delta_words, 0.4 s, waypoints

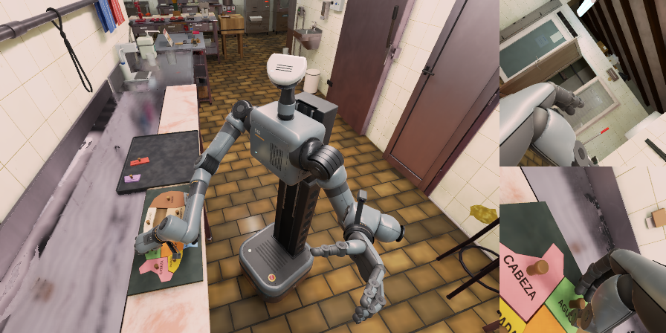R -394 835 470, -19 90 39, -94 -5 -34, 20, tips 17 28 124, 25 65 124, 6 65 125, -13 40 65. L 161 438 188, -88 -17 -44, -46 12 88, 96, tips 17 13 122, 29 -106 123, 6 -107 125, -18 -107 121. Base. Camera 874, -1 66 75, 100 1 0

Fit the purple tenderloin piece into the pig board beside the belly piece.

R left 5 up 33 away 5 tipaway 0 open 4t500498500i500503500m500502500r500500501 L right 0
